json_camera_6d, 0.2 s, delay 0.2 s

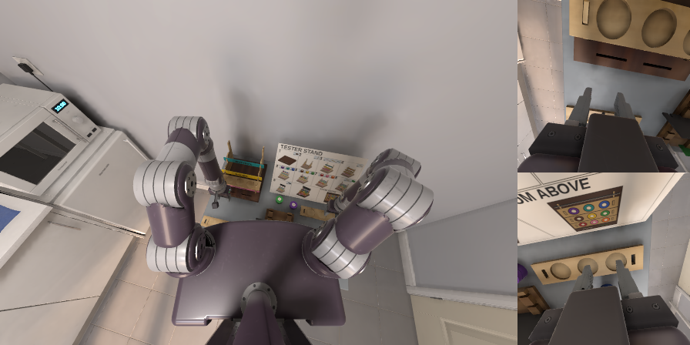R 374 214 891, 1 49 87, 97 19 -12, 44. L -181 131 895, 0 50 86, 97 20 -12, 44. Base. Head 0 60. Camera 923, 0 -50 -87
{"right": {"position": [0.374, 0.214, 0.891], "rotation": [0.226, -0.848, 0.480, 0.974, 0.193, -0.117], "gripper": 0.044}, "left": {"position": [-0.181, 0.131, 0.895], "rotation": [0.231, -0.841, 0.490, 0.973, 0.199, -0.117], "gripper": 0.044}, "base": [0.000, 0.000, 0.000], "head": [0.001, 1.047]}

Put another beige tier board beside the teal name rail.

{"right": {"position": [0.375, 0.213, 0.891], "rotation": [0.226, -0.848, 0.480, 0.974, 0.193, -0.117], "gripper": 0.044}, "left": {"position": [-0.203, 0.217, 0.869], "rotation": [0.231, -0.840, 0.491, 0.973, 0.199, -0.117], "gripper": 0.044}, "base": [0.000, 0.000, 0.000], "head": [0.000, 1.046]}
